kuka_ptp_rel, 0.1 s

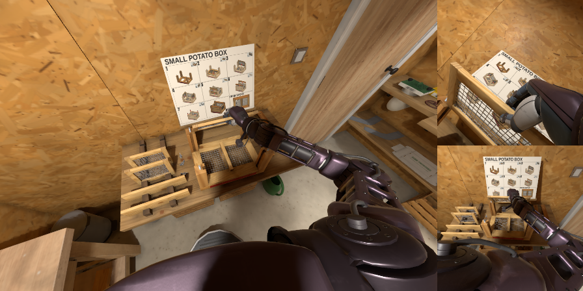R joints 33 54 -51 113 -3 -26 68, 558 -139 318, 59 31 -75, 71 24 66, 6, tips 14 27 104, 18 47 106, 4 45 105, -10 43 102, -22 41 91. Torso joints 922. Base. Head -11 54. Camera 123 -18 753, 57 -11 -81, -20 -98 0

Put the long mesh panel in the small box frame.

PTP_REL {A1 6.56, A2 0.41, A3 -4.96, A4 -1.20, A5 7.85, A6 -2.31, A7 -2.15}
GRIP(0.0)
